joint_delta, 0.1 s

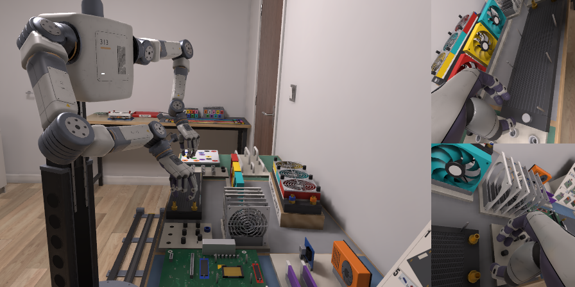R joints 42 26 -92 111 3 -87 95, 419 -31 894, 3 0 -100, 100 -8 3, 36, tips 15 21 124, 24 72 126, 6 72 125, -10 40 66, -22 39 59. L joints -8 97 -67 130 -46 -27 110, 236 345 920, 0 0 -100, -91 42 0, 28, tips 15 -25 124, 24 -68 126, 6 -68 125, -10 -40 66, -21 -39 59. Torso joints 861. Base. Camera 888 -906 1299, -37 90 -22, 92 39 3

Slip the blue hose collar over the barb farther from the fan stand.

R493477529453510463546499t500500500i500500500m500500500r500500500l500500500 L500500501499501501500499t500500500i500500500m500500500r500500500l501500500 B500500500
